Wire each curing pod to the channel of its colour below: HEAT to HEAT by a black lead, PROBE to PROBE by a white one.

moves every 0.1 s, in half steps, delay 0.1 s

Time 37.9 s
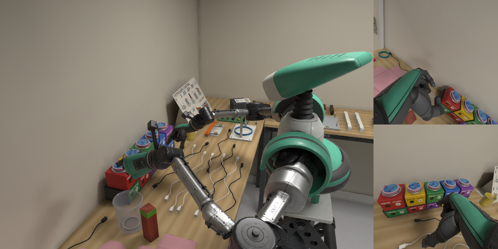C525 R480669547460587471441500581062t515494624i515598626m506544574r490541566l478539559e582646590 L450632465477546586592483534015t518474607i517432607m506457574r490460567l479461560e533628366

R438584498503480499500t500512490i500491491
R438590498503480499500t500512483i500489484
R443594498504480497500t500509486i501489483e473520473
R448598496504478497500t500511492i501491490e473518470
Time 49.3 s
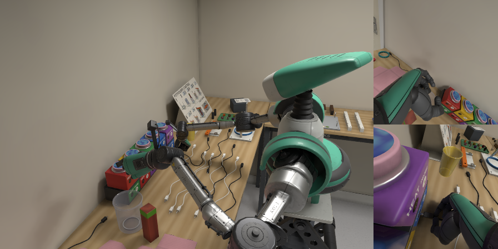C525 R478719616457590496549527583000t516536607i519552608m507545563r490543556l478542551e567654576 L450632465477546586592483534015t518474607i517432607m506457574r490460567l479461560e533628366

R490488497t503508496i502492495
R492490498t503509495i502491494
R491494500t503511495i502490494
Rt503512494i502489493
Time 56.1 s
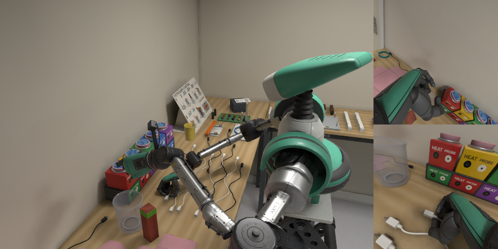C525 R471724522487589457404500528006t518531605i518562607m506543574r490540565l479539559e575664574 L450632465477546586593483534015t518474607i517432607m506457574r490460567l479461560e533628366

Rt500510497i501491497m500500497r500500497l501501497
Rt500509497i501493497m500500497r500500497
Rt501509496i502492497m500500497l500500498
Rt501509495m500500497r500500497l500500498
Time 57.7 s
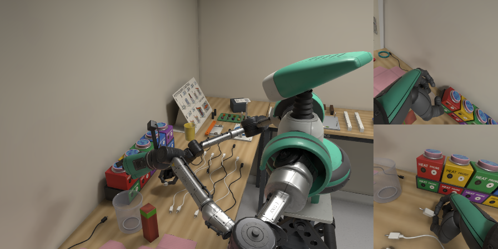C525 R473707527480588457411502546000t518539606i521554607m506545562r490542556l478542551e578661579 L450632465477546586593483534015t518474607i517432607m506457574r490460567l479461560e533628366

R525480591492538498500e539486533
R526492594493538496500e539488529
R529498593493538496500e539490524
R529500593495538497500e538490522
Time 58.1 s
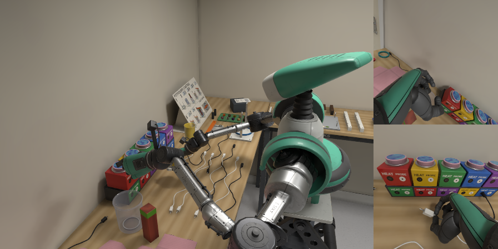C525 R477702546470587460428507569000t518539606i521554607m506545562r490542556l478542551e586658586 L450632465477546586593483534015t518474607i517432607m506457574r490460567l479461560e533628366

R529500593495538497500
R527500592495536497500
R527500592495536497500
R527502592493538496500
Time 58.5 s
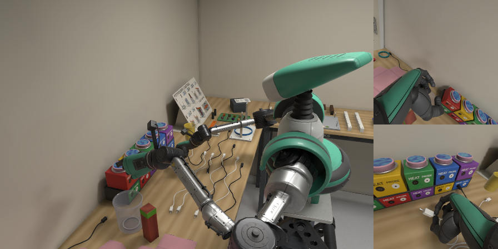C525 R483702567461586466450512586000t518539606i521554607m506545562r490542556l478542551e594656591 L450632465477546586593483534015t518474607i517432607m506457574r490460567l479461560e533628366

R527500592493538496500e520484513
R527500592495538497500e516484513
R527498592495538497500e513488509
R527502592493538496500e510490507
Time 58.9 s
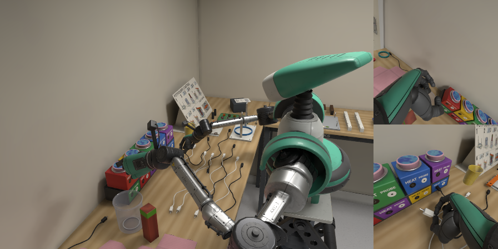C525 R488702587454585474477517596000t518539606i521554607m506545562r490542556l478542551e599653593 L450632465477546586593483534015t518474607i517432607m506457574r490460567l479461560e533628366

R524502593495538497500
R518512592495538497500
R512526587495538497500
R498544575495538497500
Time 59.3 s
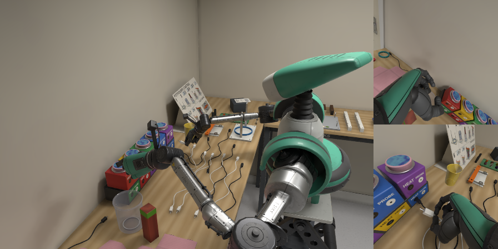C525 R493703608450585483505522597000t518539606i521554607m506545562r490542556l478542551e600652594 L450632465477546586593483534015t518474607i517432607m506457574r490460567l479461560e533628366

R485558560495536497500
R476562539497528496500
R474556520497520496500
R480542508
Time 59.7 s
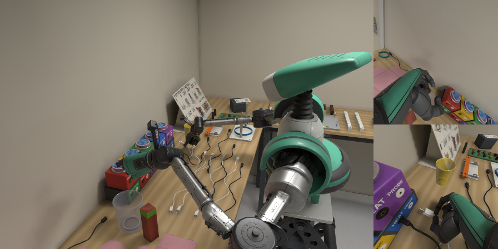C525 R490714622449586493530526592000t518539606i521554607m506545562r490542556l478542551e591656589 L450632465477546586592483534015t518474607i517432607m506457574r490460567l479461560e533628366

R487526503502504501500
R495512502
hold
hold
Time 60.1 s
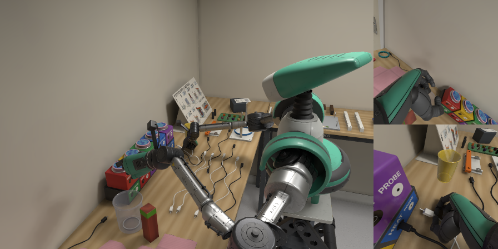C525 R487721623449586495535526590000t518539606i521554607m506545562r490542556l478542551e585658585 L450632465477546586592483534015t518474607i517432607m506457574r490460567l479461560e533628366

hold
hold
hold
hold
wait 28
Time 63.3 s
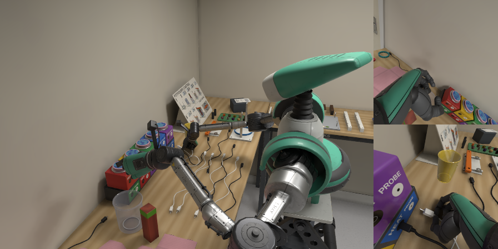C525 R487721623449586495534526590000t518539606i521554607m506545562r490542556l478542551e585658585 L450632465477546586593483534015t518474607i517432607m506457574r490460567l479461560e533628366

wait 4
R492500503495502493500
R485498503492504485500
R481498502491504482500
R483498503492504485500
